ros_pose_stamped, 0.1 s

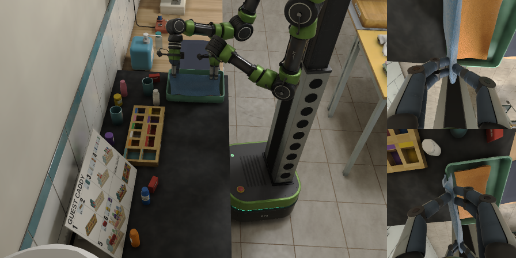R 528 -54 171, 0 0 -100, -20 -98 0, 2, tips 0 -8 142, 12 11 145, -12 10 144. L 341 -25 171, 0 1 -100, -20 -98 -1, 2, tips 0 9 142, 12 -10 145, -12 -9 144. Base. Camera 653 1426 1416, -10 -66 -74, -99 13 2
right_pose: {position: {x: 0.5284, y: -0.0539, z: 0.1708}, orientation: {x: -0.995, y: 0.101, z: 0.001, w: 0.000}}
right_gripper: {position: 0.0015}
right_thumb: {thumb_x: 0.0000, thumb_y: -0.0083, thumb_z: 0.1419}
right_index: {index_x: 0.0115, index_y: 0.0108, index_z: 0.1446}
right_middle: {middle_x: -0.0115, middle_y: 0.0099, middle_z: 0.1442}
left_pose: {position: {x: 0.3412, y: -0.0248, z: 0.1705}, orientation: {x: -0.995, y: 0.099, z: 0.001, w: 0.003}}
left_gripper: {position: 0.0019}
left_thumb: {thumb_x: 0.0000, thumb_y: 0.0093, thumb_z: 0.1425}
left_index: {index_x: 0.0115, index_y: -0.0102, index_z: 0.1448}
left_middle: {middle_x: -0.0115, middle_y: -0.0092, middle_z: 0.1441}
base: {forward: 0.0000, left: 0.0000, turn_left: 0.000}

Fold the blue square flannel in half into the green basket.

right_pose: {position: {x: 0.5251, y: -0.0686, z: 0.1581}, orientation: {x: -0.995, y: 0.101, z: 0.001, w: 0.000}}
right_gripper: {position: 0.0000}
right_thumb: {thumb_x: 0.0000, thumb_y: 0.0138, thumb_z: 0.1289}
right_index: {index_x: 0.0115, index_y: -0.0086, index_z: 0.1356}
right_middle: {middle_x: -0.0115, middle_y: -0.0077, middle_z: 0.1363}
left_pose: {position: {x: 0.3379, y: -0.0395, z: 0.1581}, orientation: {x: -0.995, y: 0.099, z: 0.001, w: 0.001}}
left_gripper: {position: 0.0000}
left_thumb: {thumb_x: 0.0000, thumb_y: -0.0129, thumb_z: 0.1290}
left_index: {index_x: 0.0115, index_y: 0.0090, index_z: 0.1357}
left_middle: {middle_x: -0.0115, middle_y: 0.0091, middle_z: 0.1356}
base: {forward: 0.0000, left: 0.0001, turn_left: 0.000}
